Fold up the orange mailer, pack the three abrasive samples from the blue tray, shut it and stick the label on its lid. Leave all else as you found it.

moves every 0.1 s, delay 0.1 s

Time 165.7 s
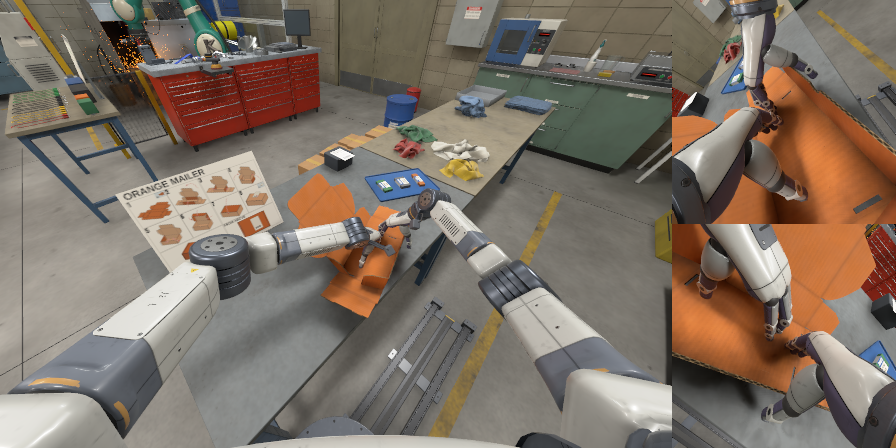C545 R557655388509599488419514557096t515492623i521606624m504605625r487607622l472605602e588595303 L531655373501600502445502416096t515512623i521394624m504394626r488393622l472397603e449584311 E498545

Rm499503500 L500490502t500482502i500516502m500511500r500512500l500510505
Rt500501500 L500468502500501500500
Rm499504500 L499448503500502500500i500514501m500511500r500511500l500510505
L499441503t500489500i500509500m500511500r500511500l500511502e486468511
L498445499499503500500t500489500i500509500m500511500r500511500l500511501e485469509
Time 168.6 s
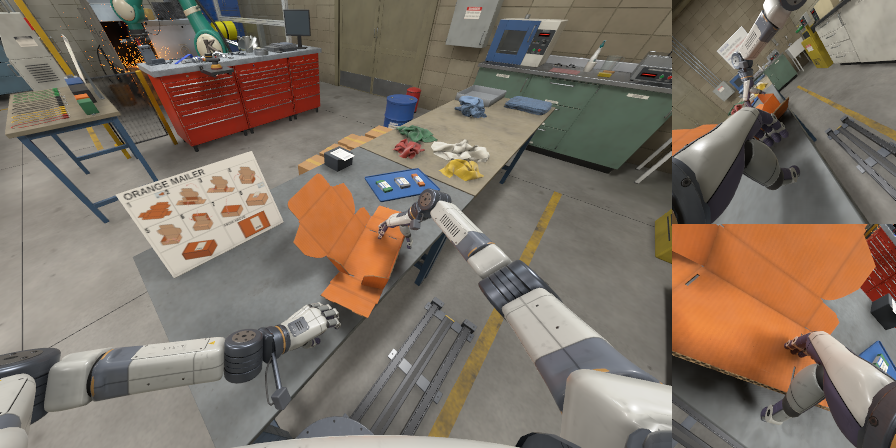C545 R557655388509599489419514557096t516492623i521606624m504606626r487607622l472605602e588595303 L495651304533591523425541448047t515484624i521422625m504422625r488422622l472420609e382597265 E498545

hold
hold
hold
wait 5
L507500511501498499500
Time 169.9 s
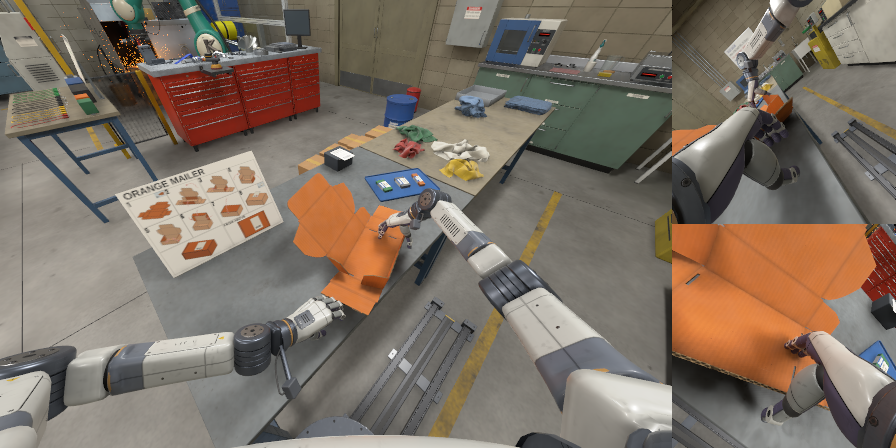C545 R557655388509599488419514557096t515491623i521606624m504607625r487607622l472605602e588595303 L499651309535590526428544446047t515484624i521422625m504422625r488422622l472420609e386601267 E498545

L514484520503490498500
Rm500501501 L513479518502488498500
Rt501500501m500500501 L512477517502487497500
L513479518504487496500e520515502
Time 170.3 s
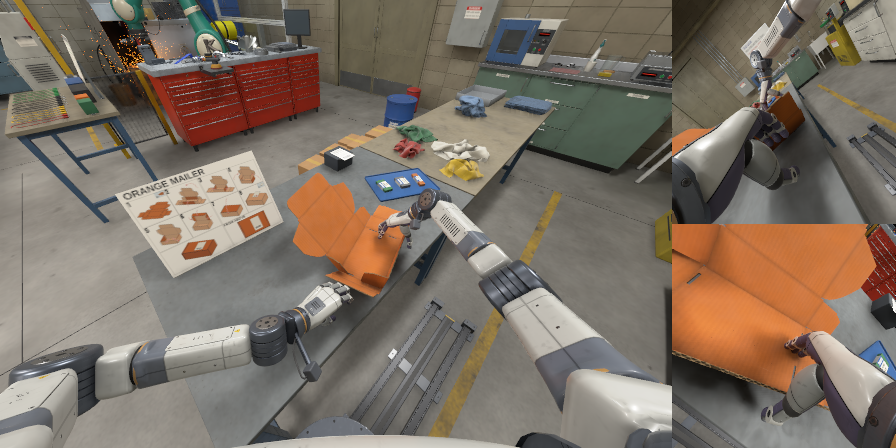C545 R557655388509599488419514557096t515492623i521606624m504608625r487607622l472605602e588595303 L505645319534587534437548439047t515484624i521422625m504422625r488422622l472420609e392606269 E498545

L514482520507487495500m500501500
Rm500499500 L515486522508488495500m500501501
Rt500503500 L515489523509489494500
L515494525511490493500
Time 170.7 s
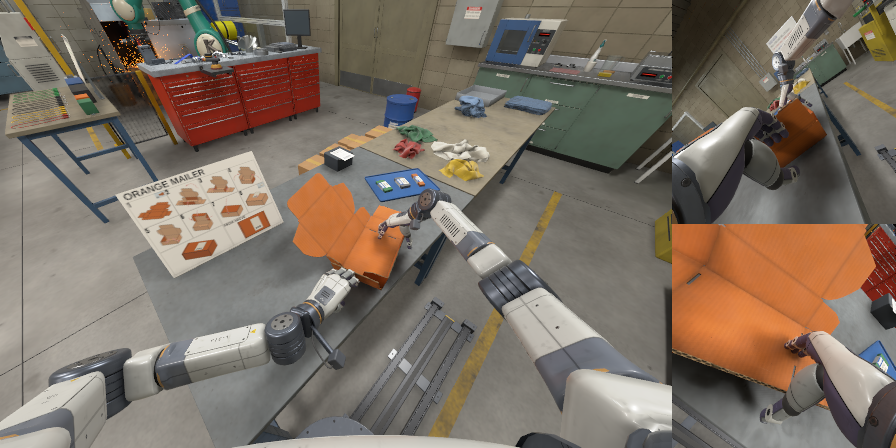C545 R557655388509599489419514557096t516490623i521606624m504608625r487607622l472605602e588595303 L510637326533582546452557433047t515484624i521422625m504423625r488422622l472420609e401613269 E498545

Rt499502500m501499501 L514500527512492493500m500499500e527521491
Rm501499501 L514504528513493493500e527519491
L513505528512494493500m500498500
Rm501498501 L509504518508496495500
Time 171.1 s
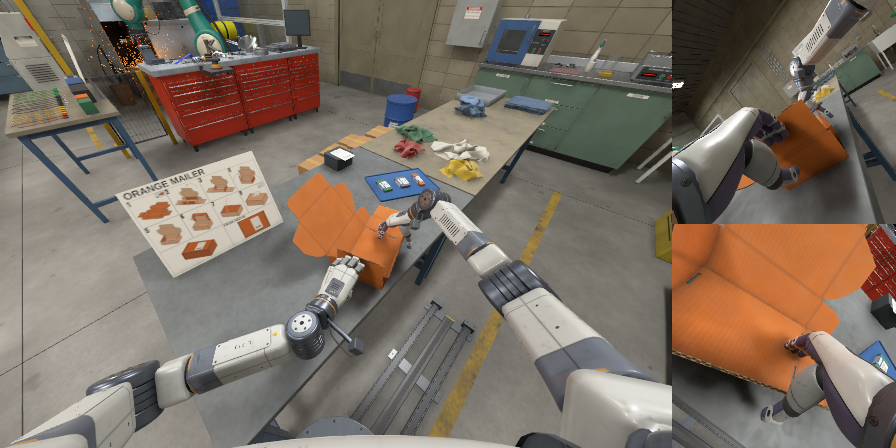C545 R557655388509599489419514557096t516491623i521606624m504608625r487607622l472605602e588595303 L516635337534570562465571439047t515484624i521422625m504423625r488422622l472420609e412621266 E498545

hold
hold
hold
Rm500498501 Li500499501
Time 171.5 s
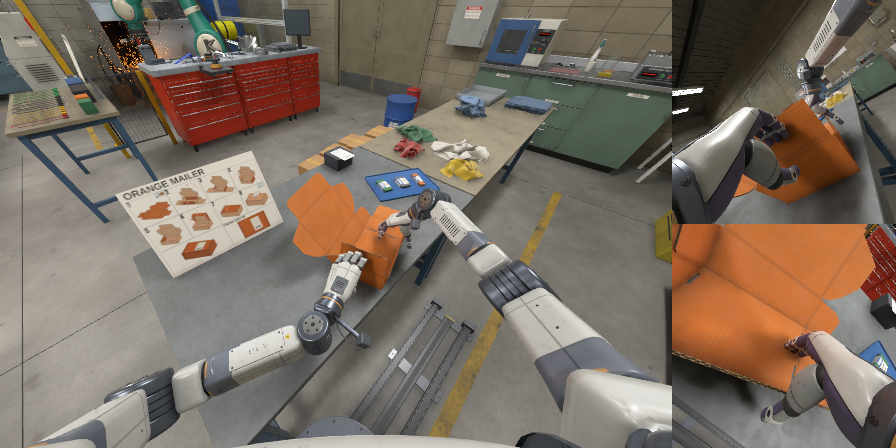C545 R557655388509599489419514557096t516491623i521606624m504607625r487607622l472605602e588595303 L518636341535564568471577443047t515484624i521423625m504422625r488422622l472420609e417624264 E498545

Rm500497501
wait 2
Rm501497501
Lm500501500
hold
Rt499506503i500496501m501494501r500496500l500497502 L501501503
Rt499507502i500495501m500494500r500495500 L503501508499500501500
R500508499t500505501r500495500l500497502 L506501516498501501500
R500508499t501500500m500499500r500496500l500497501 L508502521496501502500i500499499
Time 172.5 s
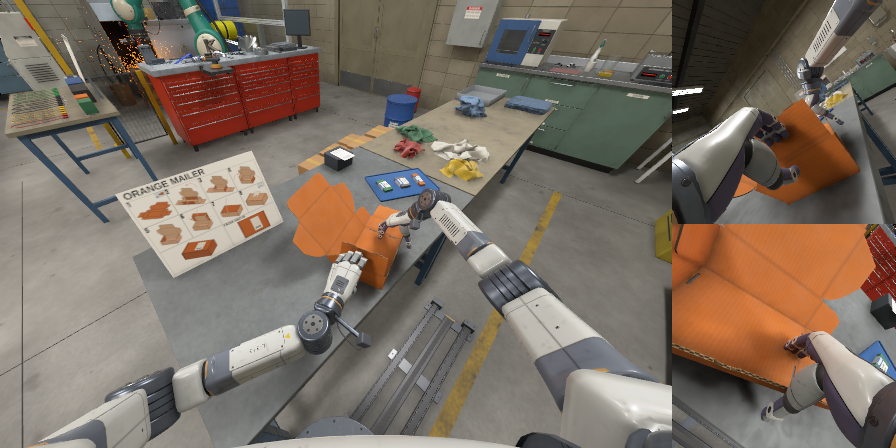C545 R557655388509599489419514557096t515492624i521604625m504607625r487605622l472603603e588595303 L519636341535564568471577443047t515484624i521422626m504422625r488422622l472420609e417624265 E498545

R500507499t500503501i500497501m500498501r500496500l500496502 L509503521493500503500
R500507499t500508502i500495502m501498502 L508505519491500505500
R499507499t500506501i500496501l500499501 L508507517488500506500i500496500m500498500
Rt500503500i500499500m501498501 L507509515487500507500
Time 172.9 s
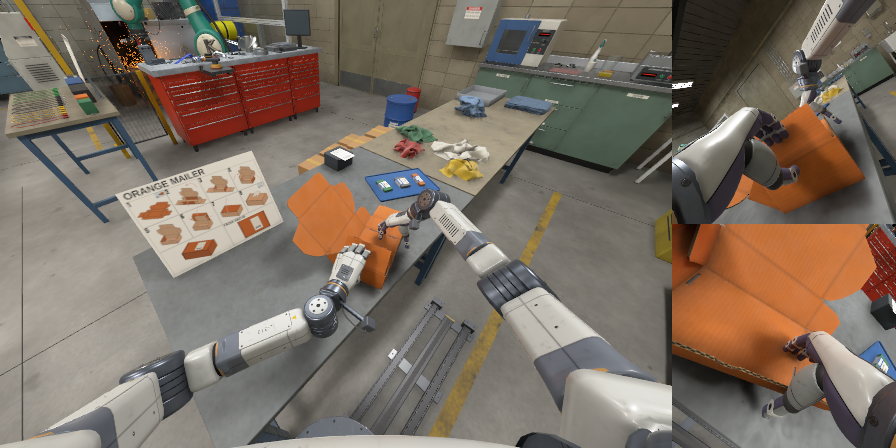C545 R556655388509599489419514557091t515497625i521599626m503606624r487599622l472599605e587595303 L522636349533571563467571437045t515484624i521423625m504424625r488422622l472420609e421622272 E498545

R499507499t500502500i499500500 L506509512486500507500m500496501e506484528
Rt500500501i500501500 L503508508490500505500i500501501m499495502e504487520
Rt500501500i500499500m501498501r500497500l500498501 L501505504495500503500
R500507499t500500499m501498501 Lm499495502
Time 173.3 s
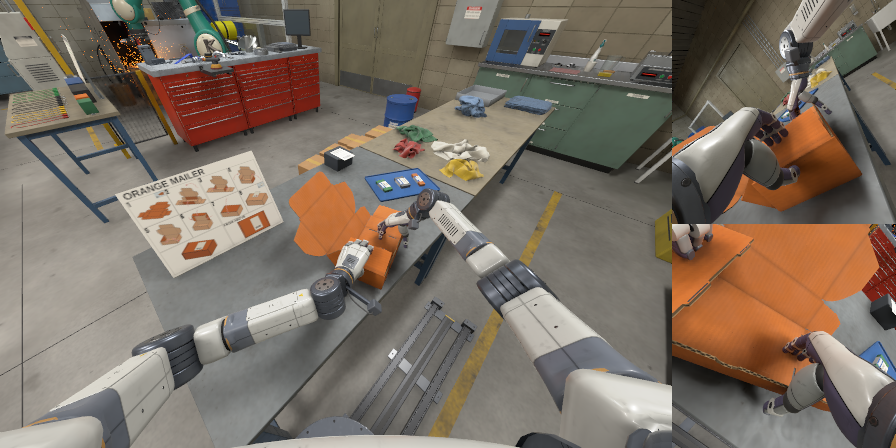C545 R556655388509599489419513557086t515500625i521598626m503604625r487599622l472598606e587595303 L524639352527581552462558428047t515485624i521421625m504424624r488422622l472420609e423616282 E498545

Rt500504500i500498500m501497501r500498500 L500504502i500501500
Rt500505500i500498500m501497501 Lt500499501
R502504498t500504501i500499500r500501500l500501500
R503497497t500498500i500503500m501500501r500504500l500503498
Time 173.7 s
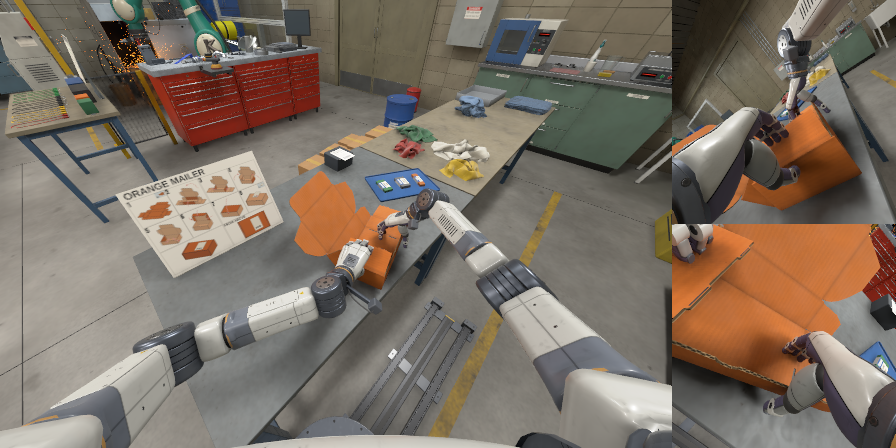C545 R556655388509599489419514557084t515501625i521595626m503603625r487596622l472596606e587595304 L524639352526583550462556427048t515485624i521422626m504422625r488422622l472420609e423616282 E498545

R505486496t500489499i500509499m501502501r500509500l500507497 Lm501497501
R507473496t500486498i500510498m501503500r500510500
R505463494500501500500t500489498e520491497 Lm501501501
R498458489501502501500l500505497e524493492
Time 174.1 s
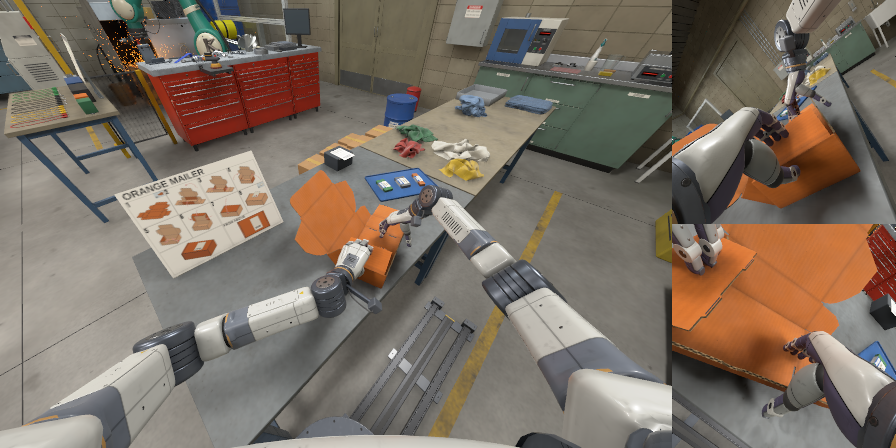C545 R557650386510599487419515556096t515493625i521603625m504605626r487604622l472600605e590594302 L524640352526583550462556427048t515484625i521422626m504419626r488422622l472420609e423616282 E498545

R489457483502502503500e524497488 Lt500500499m500502500
R480457478504503504500 Lm500503500
R474457474505504504500 Lm500504499
R470456472505505504500 Lm500504499
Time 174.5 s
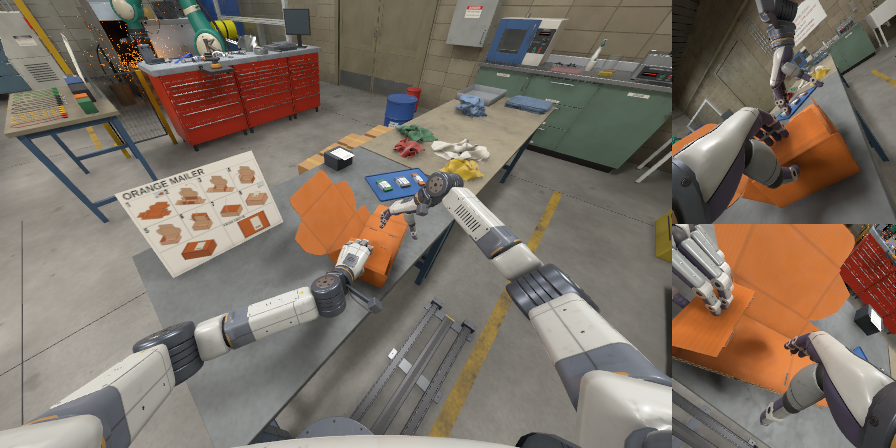C545 R554633381507599491420511559096t515488623i521606624m504606625r487607622l473602604e599593297 L524639353526583550462556427048t515484624i521422626m504419626r488422622l472420609e423616282 E498545

R469457472505505505500 Lm500504499
R470457473505504505500 Lm500504499
R469458474505504505500 Lm500504499
R468459476505504505500 Lm500505499
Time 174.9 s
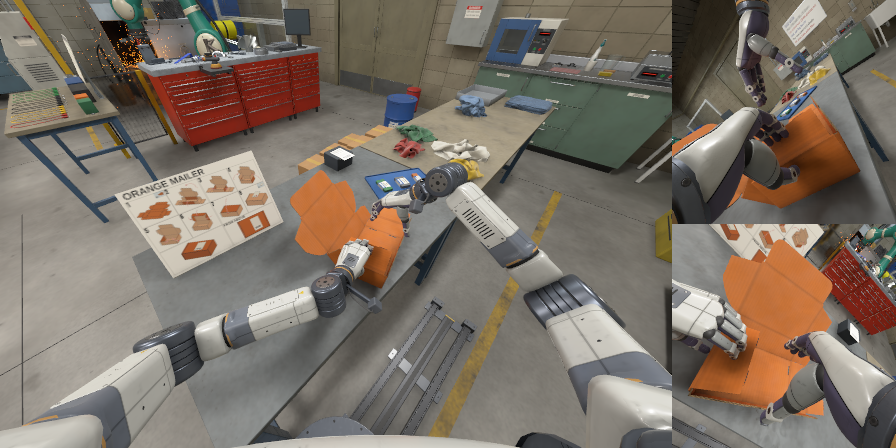C545 R542616370501600499424501565096t515488623i521606624m504606625r487607622l473602603e605593293 L524639353526583550462556427048t515484624i521422626m504420626r488422622l472420609e423616282 E498545

R465464483505504505500
R461472498504502505500
R455480512504501505500
R451486522504500505500
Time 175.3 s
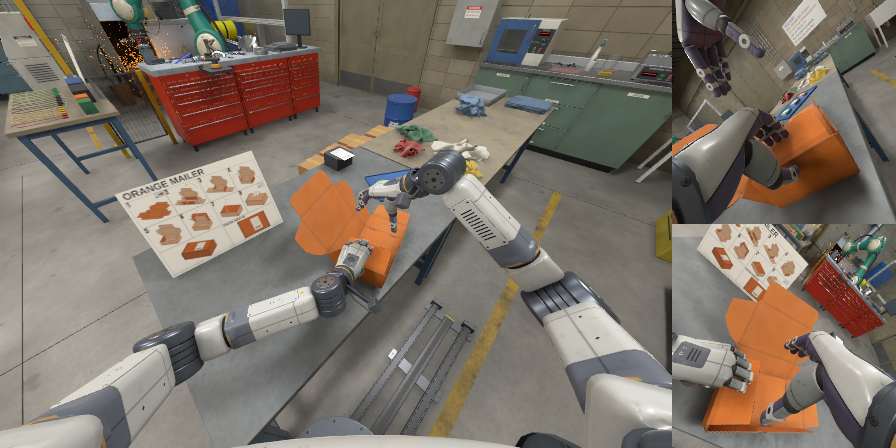C545 R528601364494600506428492568096t515488623i521606624m504606625r487607622l473602603e602592296 L524639353525583550462556427047t515484624i521422626m504422625r488422622l472420609e423616282 E498545

R449489525505500505500
R448489527505500505500
R449491527505500505500
R450493527505500505500
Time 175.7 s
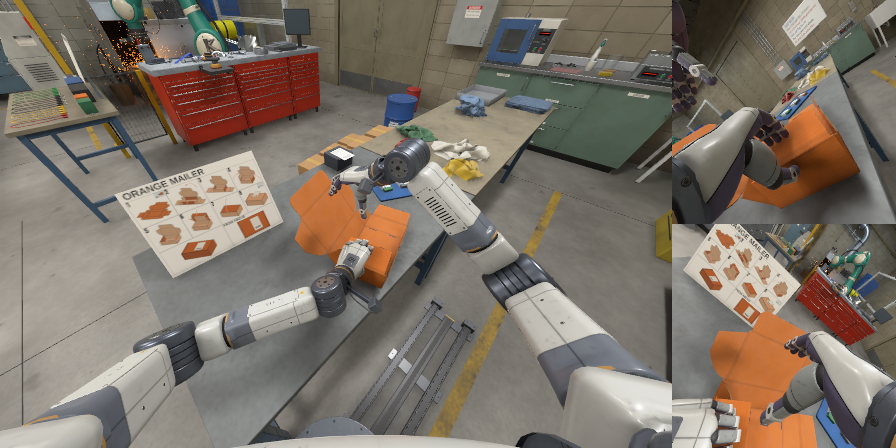C545 R508596373488599512429483568096t515488623i521606624m504606625r487607622l473602603e587591305 L524639353526583550462556427046t515484624i521422626m504422625r488422622l472420609e423616282 E498545

R451501526505500504500 Lm501503501
R453512525504500504500
R455524524504500503500
R457531523504500504500
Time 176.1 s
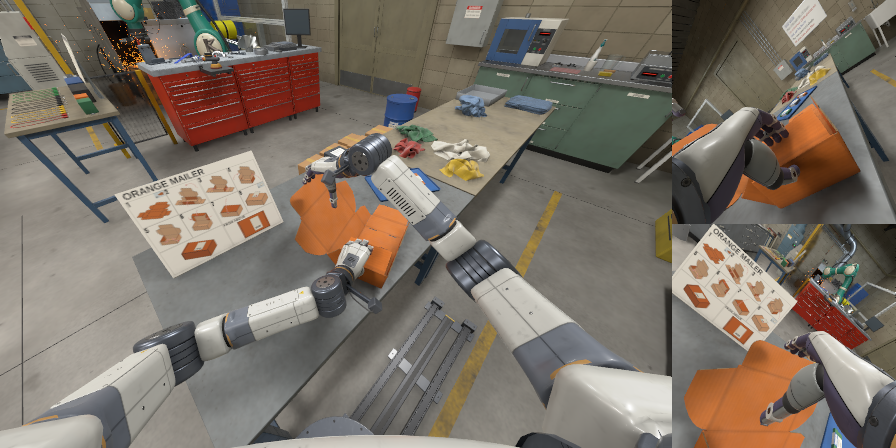C545 R488596383482597517430475567096t515488623i521606624m504606625r487607622l473602603e570590311 L524639353525583550462556427046t515484624i521422626m504422626r488422622l472420609e423616282 E498545

R464533520
R477533514502501502500
R491529506502501502500 Lm499502499
R505523499
